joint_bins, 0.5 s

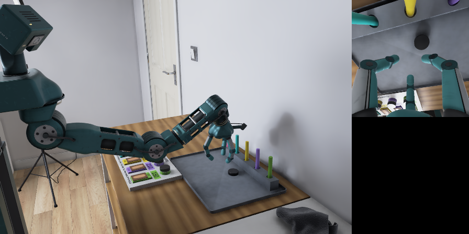R joints 3 64 59 29 -94 141, 686 27 70, -1 0 -100, -69 -73 1, 58, tips 0 -37 152, 32 19 153, -32 18 152. Torso joints 476. Base. Camera 170 -941 618, 31 89 -32, 94 -34 -6

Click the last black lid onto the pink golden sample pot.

140 150 65 130 163 105 100 128 128 128 128 128 128 128 128 128 128 128 128 128
